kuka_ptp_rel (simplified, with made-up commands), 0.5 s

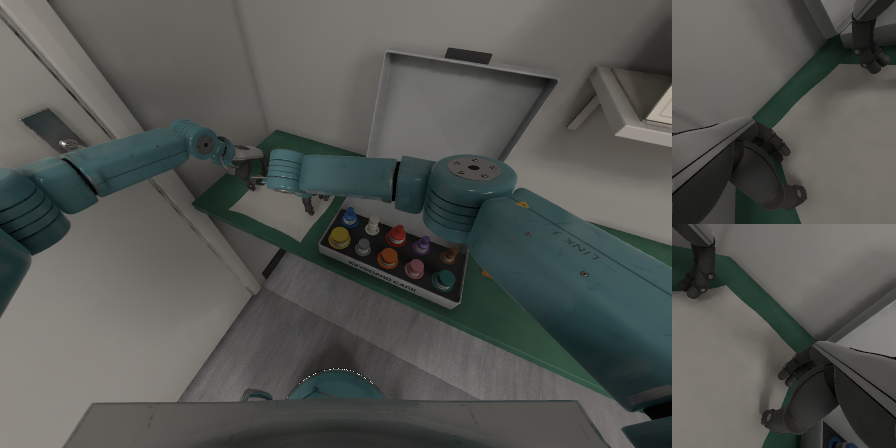R joints 88 -8 -95 64 -137 89 -76, 583 49 27, 0 0 -100, 89 -46 0, 47, tips 15 16 124, 21 78 126, 4 78 125. L joints 88 38 -90 67 81 -41 4, 675 227 26, 1 0 -100, -89 46 -1, 47, tips 15 -16 124, 21 -78 126, 4 -78 126. Torso joints 226. Base. Camera 176 0 490, 59 0 -81, 0 -100 0

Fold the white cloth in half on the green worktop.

R: PTP_REL {A1 -0.76, A2 -0.29, A3 -0.89, A4 -0.75, A5 -0.72, A6 -0.97, A7 0.55}
L: PTP_REL {A1 -0.82, A2 -0.36, A3 0.08, A4 -0.81, A5 -0.04, A6 0.70, A7 -0.52}
